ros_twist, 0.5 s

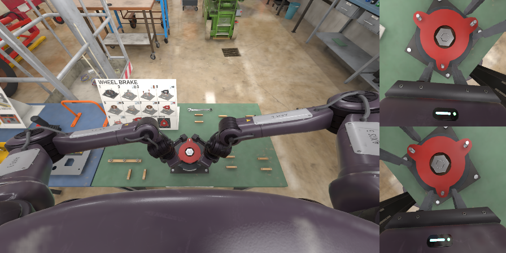R 340 -61 77, 12 21 -97, 86 -50 0, 45. L 340 62 77, 12 -21 -97, -87 -50 0, 46. Base. Head 0 57. Camera 125 0 707, 54 0 -84, 0 -100 0

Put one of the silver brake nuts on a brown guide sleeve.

right_twist: {linear: {x: -0.002, y: -0.016, z: 0.029}, angular: {x: 0.01, y: -0.02, z: -0.01}}
right_gripper: {position: 0.046}
left_twist: {linear: {x: -0.003, y: 0.017, z: 0.027}, angular: {x: -0.01, y: 0.02, z: 0.10}}
left_gripper: {position: 0.046}
cmd_vel: {linear: {x: 0.000, y: 0.000}, angular: {z: 0.000}}
head: {pan: 0.00, tilt: 0.00}
